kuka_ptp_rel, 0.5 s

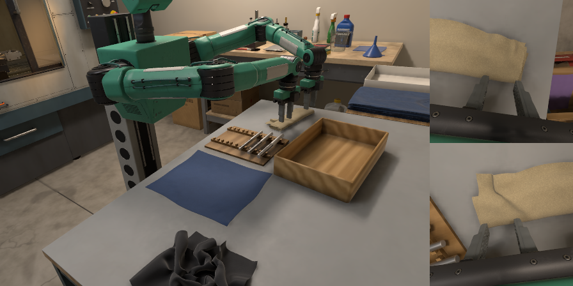R joints 95 -6 -96 70 -83 86 -84, 582 164 48, 0 -1 -100, 35 94 -1, 40. L joints 108 48 -117 90 102 -77 18, 642 328 50, 1 -1 -100, 35 94 0, 40. Torso joints 498. Base. Camera 858 -877 514, -45 76 -48, 87 48 -6

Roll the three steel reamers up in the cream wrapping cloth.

R: PTP_REL {A1 2.61, A2 -0.16, A3 2.00, A4 1.99, A5 1.78, A6 2.21, A7 2.22}
L: PTP_REL {A1 3.00, A2 2.59, A3 1.39, A4 3.11, A5 0.62, A6 -3.58, A7 0.74}
